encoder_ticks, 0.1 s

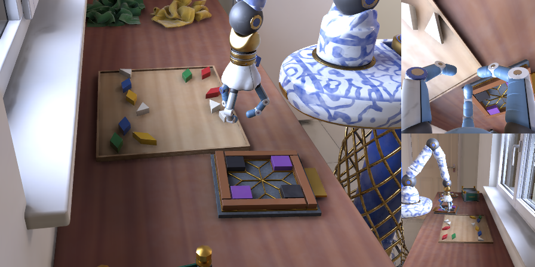R joints -10 28 5 138 -9 14 -89, 352 80 70, 0 0 -100, -38 93 0, 40, tips 0 -31 134, 23 14 133, -22 13 133. Torso joints 566. Base. Camera 640 1050 667, -17 -82 -54, -98 18 3
1929,2367,2105,3622,1945,2204,1040,40,0,-31,134,23,14,133,-22,13,133,566,0,0,2048

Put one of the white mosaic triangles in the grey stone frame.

1983,2372,2093,3625,1961,2195,1045,38,0,-29,133,23,14,133,-22,13,133,566,0,0,2048
